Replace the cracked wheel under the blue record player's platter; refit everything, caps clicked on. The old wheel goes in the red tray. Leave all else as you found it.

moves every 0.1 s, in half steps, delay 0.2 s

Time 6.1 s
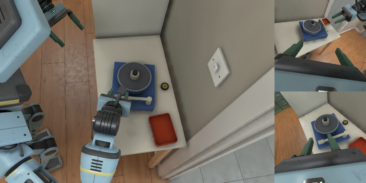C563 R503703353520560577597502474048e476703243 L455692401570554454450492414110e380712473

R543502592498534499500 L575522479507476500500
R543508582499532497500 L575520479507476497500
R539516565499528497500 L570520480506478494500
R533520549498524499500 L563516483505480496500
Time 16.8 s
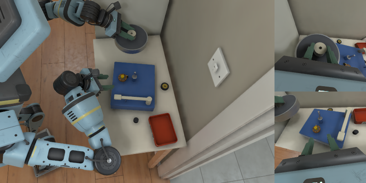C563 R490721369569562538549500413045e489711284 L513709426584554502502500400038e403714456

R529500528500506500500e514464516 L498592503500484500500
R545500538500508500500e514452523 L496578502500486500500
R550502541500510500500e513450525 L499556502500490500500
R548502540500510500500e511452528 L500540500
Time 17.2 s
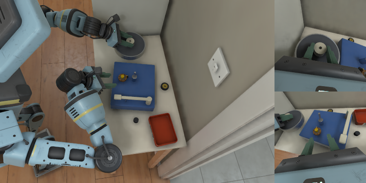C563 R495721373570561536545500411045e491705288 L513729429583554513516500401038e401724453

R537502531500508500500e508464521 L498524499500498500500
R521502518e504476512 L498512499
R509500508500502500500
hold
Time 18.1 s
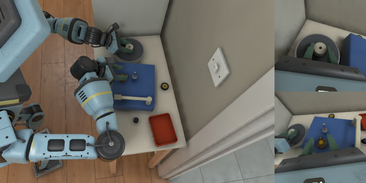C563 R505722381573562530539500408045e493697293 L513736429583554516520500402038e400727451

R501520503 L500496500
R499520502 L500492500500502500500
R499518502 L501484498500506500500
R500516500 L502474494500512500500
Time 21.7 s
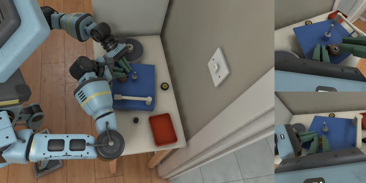C563 R504723382573562530539500408014e493698294 L511731391563556446434500425005e407717450

hold
R500500500 L501498506500496500500
L500496512500492500500
L500494522501484498500
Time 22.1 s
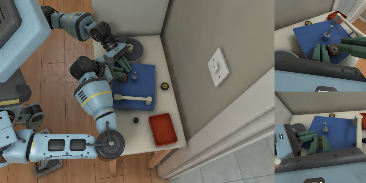C563 R504722382573561530539500408014e493698294 L511731391562556446434500425005e407717450

L503494533501478498500
L505496541500472500500
L503496547500466500500
L503496552500464500500
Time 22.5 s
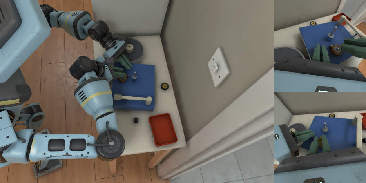C563 R504722382573562530539500408014e493698294 L512729396569556455445501417005e405717453

L503494552499464497540
R499504509500498500500 L503494552499464497540
R499508521500494500500e500496512 L501496550500464500540
R494516539500488500500 L503494552500464500540
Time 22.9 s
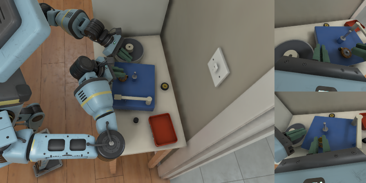C563 R504722382573562530539500408014e493698294 L512728406578555472466500406009e402718455

R490524553502482501500 L502494553501464498527
R491530556502482501500 L501496550501466498500
R492534550500484500500 L499496549501466498500
R494530532500490500500 L500496545500468500500
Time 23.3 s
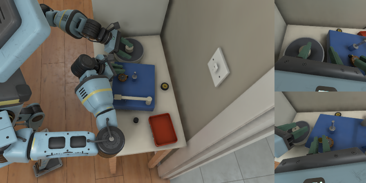C563 R503726391569562538548500412014e492700299 L512727418584555496495500400065e401720455

R496524517500494500500 L500498538500474500500e504498498
R500516504 L498502525500482500500e503498499
R500510500 L499502516500490500500
L500500507500496500500
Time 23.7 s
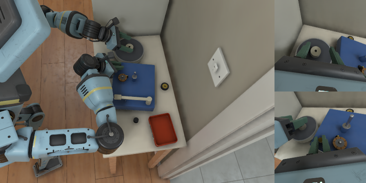C563 R502732397567562542554500416014e491702301 L512727427583554514516500401065e402720454

hold
hold
R500502500499500502518
hold
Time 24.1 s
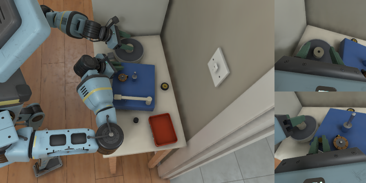C563 R502733397567561542554500416014e491703301 L512727429582554516519500402065e402720454

R500500500
hold
R500490496
R503482492501502498500
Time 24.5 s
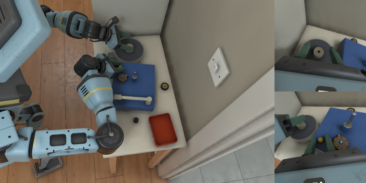C563 R502733397566562542554500416032e491703301 L512727429582554516519500402065e402720454

R505470477501508498500
R508462462500514500500e506476483
R510466447500518500500e505478477
R512478441501518498525e503488469
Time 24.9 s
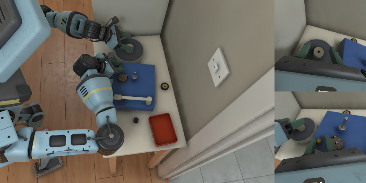C563 R503727392569561539549500413032e492699299 L512727429582554516519500402065e402720454

R510490452501514498500
R507496471500510500500
R503500488 L500502500
hold
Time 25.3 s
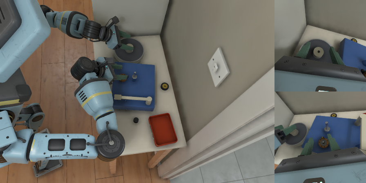C563 R504724382573561532540500408057e493698294 L512727429582554516519500402065e402720454

hold
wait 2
R500510500
R500520500
R500528500
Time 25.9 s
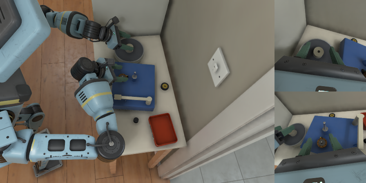C563 R505724382573561531539500408057e493698293 L512727429582554516519500402065e402720454

R500532500
R500528500
R500516500
R500506500
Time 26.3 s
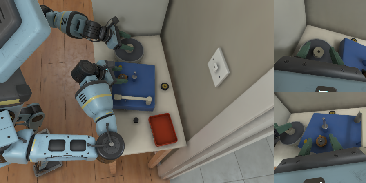C563 R505730382573561531539500408057e492702293 L512727429582554516519500402065e402720454

hold
hold
R500500500500500500460
R500500500500500500460
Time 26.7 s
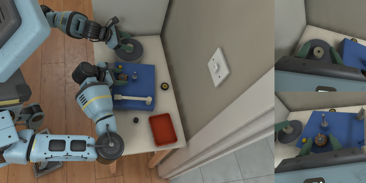C563 R505731382573561531539500408057e492702293 L512727429582554516519500402065e402720454

R500500500500500500460
R500500500500500500461
hold
hold
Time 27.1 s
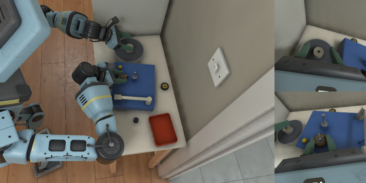C563 R505731382573561531539500408038e492702293 L512727429582554516519500402065e402720454

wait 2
R500496500
R500488500
R500474500
R500464500
R499468502
R500476500e503482502
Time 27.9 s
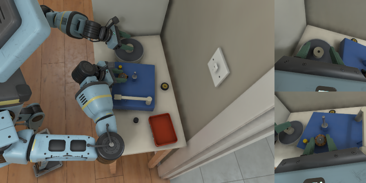C563 R505728382573561531539500408038e492700293 L512727429582554516519500402065e402720454

R505484492e503484492
R515488481
R526486467500502500500
R537478453500504500500
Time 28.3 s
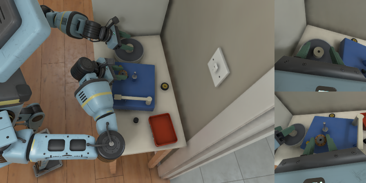C563 R505723381573561531539500408038e493697291 L512727429582554516519500402065e402720454

R549472439500504500500
R555470428500504500500
R559472426500506500500e488476419
R559476426500506500500
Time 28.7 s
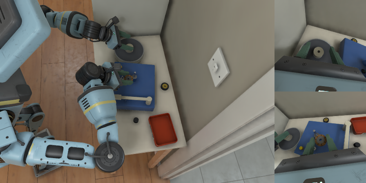C563 R514718370574561529537500407038e492694277 L512727429582554516519500402065e402720454

R559486426500504500500
R558496423500504500500
R557512425500506500500
R555526428e471502438
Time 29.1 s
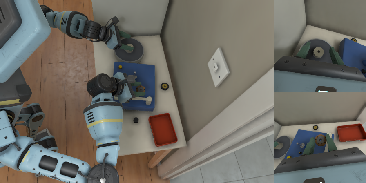C563 R527714354575561527533500406038e487691261 L512727429582554516519500402065e402720454

R555540433499504497500e470504443 L500500500
R551550435501506498500e472506451
R550556437500506500500
R550554437
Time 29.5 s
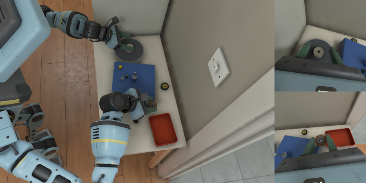C563 R539720338576560524530500405038e481692249 L512727429582554516519500402065e402720454

R543550444500504500500
R534542455500504500500
R523530472
R512518484500502500500
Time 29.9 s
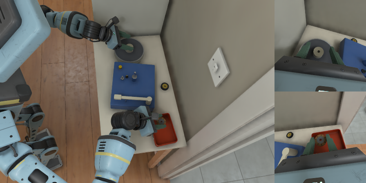C563 R549732326577561521527500404038e477694242 L512727429582554516519500402065e402720454

R505508492
hold
hold
hold
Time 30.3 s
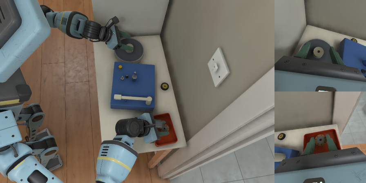C563 R552735322577561520526500403038e476695242 L512727429582554516519500402065e402720454

R501508503
R501518506
R502532508
R502538511
R502536508
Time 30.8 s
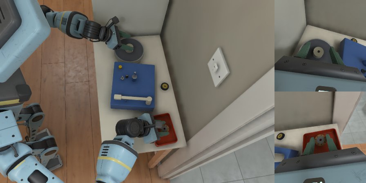C563 R552738323577561520526500403038e477696243 L512727429582554516519500402065e402720454

R501528503
R500518500
R500510500
hold
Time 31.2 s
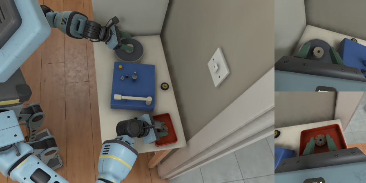C563 R552745324577561520525500403038e477699244 L512727429582554516519500402065e402720454

hold
R500504500499500502512
R500502500
hold
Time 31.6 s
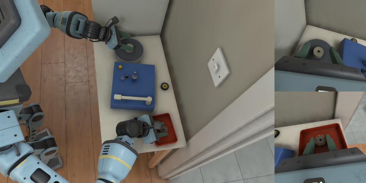C563 R552745324577560520526500403039e477699244 L512727429582554516519500402065e402720454

R500498500
R499490502e501490498
R501480503e503486499
R502462511501500503500
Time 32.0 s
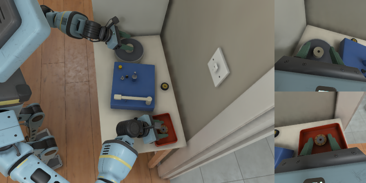C563 R552744324577561520526500403050e478698244 L512727429582554516519500402065e402720454

R502450523498500506500
R504440538498502511500
R504440553496504514500
R507450566496504517500
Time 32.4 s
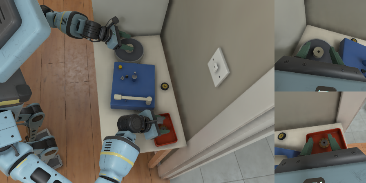C563 R553734329574564519525500403050e481695248 L512727429582554516519500402065e402720454

R510464577495504518511
R510484585495504518500e538486593
R509496594496504517500
R509510594496504517500
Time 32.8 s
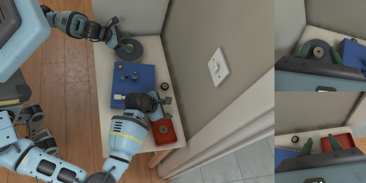C563 R554726345565574515522500403061e489693266 L512727429582554516519500402065e402720454

R509522594495504518500
R509528589496504517500
R509532586496502517500
R508534574496502514500
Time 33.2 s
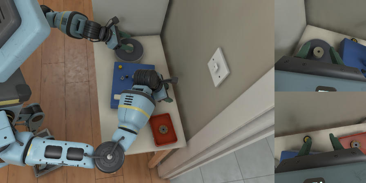C563 R556730365555583511519500402061e493693290 L512727429582554516519500402065e402720454

R506532561498502511500
R505524541500502507500
R504516524500502504500
hold
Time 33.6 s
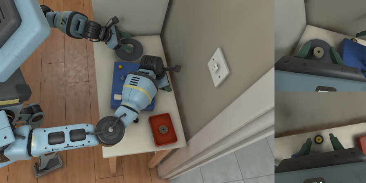C563 R557737379547588509518500402061e492694308 L512727429582554516519500402065e402720454

hold
hold
R500500500
R500502500500500500492
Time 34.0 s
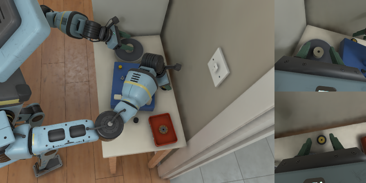C563 R558738380547588508517500402061e491694310 L512727429582554516519500402065e402720454

R500506500
R498514499
R496524500
R496530500
R497528498
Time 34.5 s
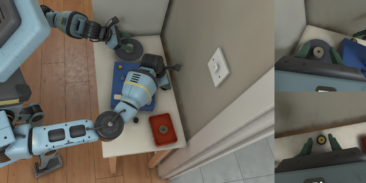C563 R557740380547588508517500402053e491695309 L512727429582554516519500402065e402720454

R498524499
R500516500
R500510500
R500506500
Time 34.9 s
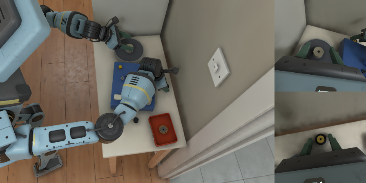C563 R557746380547588508518500402053e491698309 L512727429582554516519500402065e402720454

hold
hold
R500500500500500500460
R500500500500500500460
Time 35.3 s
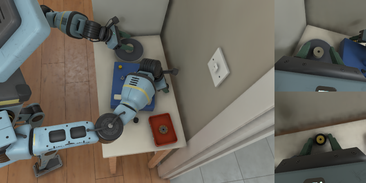C563 R557747380547588508517500402053e491698309 L512727429582554516519500402065e402720454

R500500500500500500460
R500500500500500500490
R500500500500500500490
R500500500500500500490
